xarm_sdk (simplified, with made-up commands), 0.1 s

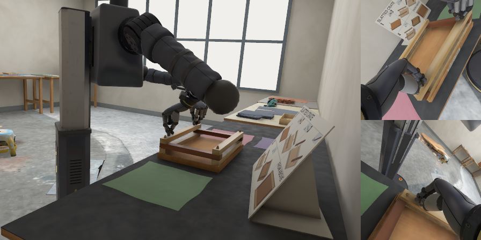R 245 -112 900, 0 0 -100, -57 82 0, 0, tips 16 54 119, 24 47 124, 5 41 119, -10 40 60, -21 40 54. L 462 36 904, 0 0 -100, -7 100 0, 0, tips 15 -44 121, 23 -47 124, 6 -47 123, -10 -42 58, -22 -41 53. Base. Camera -252 -1047 1160, 49 85 -19, 87 -49 8
right.set_servo_cartesian([245.3, -112.5, 900.2, -179.9, 0.2, -145.4])
right.set_gripper_position(0)
right.move_thumb(15.7, 54.1, 119.2)
right.move_index(24.0, 47.1, 124.1)
right.move_middle(5.2, 41.0, 119.3)
right.move_ring(-9.6, 40.1, 59.7)
right.move_little(-20.8, 40.0, 53.9)
left.set_servo_cartesian([462.5, 36.0, 904.1, -179.8, 0.1, -175.7])
left.set_gripper_position(0)
left.move_thumb(14.6, -44.1, 121.3)
left.move_index(22.6, -46.6, 124.1)
left.move_middle(6.0, -46.7, 123.3)
left.move_ring(-9.8, -42.3, 58.2)
left.move_little(-21.8, -41.1, 52.8)
base.move(0.0, 0.0, 0.0)

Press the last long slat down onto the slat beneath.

right.set_servo_cartesian([245.5, -111.5, 894.6, -179.9, 0.1, -145.5])
right.move_thumb(13.2, 44.6, 121.2)
right.move_index(25.1, 49.0, 124.9)
right.move_middle(5.9, 49.3, 124.6)
right.move_ring(-10.1, 41.6, 58.8)
right.move_little(-20.8, 41.0, 53.4)
left.set_servo_cartesian([462.6, 37.0, 895.4, -180.0, 0.0, -175.7])
left.move_thumb(20.3, -75.2, 102.5)
left.move_index(17.8, -29.7, 114.5)
left.move_middle(3.6, -30.8, 112.8)
left.move_ring(-9.9, -42.8, 57.0)
left.move_little(-21.7, -41.7, 51.6)
base.move(-0.1, 0.0, 0.0)
